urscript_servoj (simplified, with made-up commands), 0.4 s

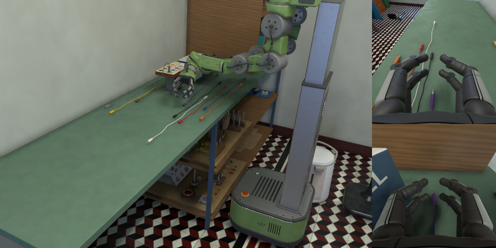R joints -16 7 46 25 69 119 -26, 556 -307 61, 9 -95 -29, -100 -10 1, 22, tips 18 -19 147, 18 19 147, -18 19 146, -18 -19 146. L joints -12 -4 67 25 70 136 -39, 501 318 93, -12 87 -49, 99 14 0, 22, tips 18 19 147, 18 -19 147, -18 -19 146, -18 19 146. Torso joints 684. Base. Camera -277 1800 742, 40 -80 -44, -89 -46 3
right: servoj([-0.2797, 0.1290, 0.8049, 0.4336, 1.1957, 2.0728, -0.4571])
right: rq_move(211)
right: set_thumb([0.018, -0.019, 0.147])
right: set_index([0.018, 0.019, 0.147])
right: set_middle([-0.018, 0.019, 0.146])
right: set_ring([-0.018, -0.019, 0.146])
left: servoj([-0.2133, -0.0661, 1.1769, 0.4360, 1.2255, 2.3671, -0.6883])
left: rq_move(210)
left: set_thumb([0.018, 0.019, 0.147])
left: set_index([0.018, -0.019, 0.147])
left: set_middle([-0.018, -0.019, 0.146])
left: set_ring([-0.018, 0.019, 0.146])
set_torso([0.684])
set_base([0.000, 0.000, 0.0000])

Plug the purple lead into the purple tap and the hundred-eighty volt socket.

right: servoj([-0.2763, 0.1361, 0.7912, 0.4323, 1.2025, 2.0620, -0.4442])
right: set_thumb([0.018, -0.018, 0.147])
right: set_index([0.018, 0.018, 0.147])
right: set_ring([-0.018, -0.018, 0.146])
left: servoj([-0.2156, -0.0638, 1.1739, 0.4359, 1.2270, 2.3677, -0.6857])
left: rq_move(211)
left: set_thumb([0.018, 0.018, 0.147])
set_base([0.000, 0.000, -0.0002])
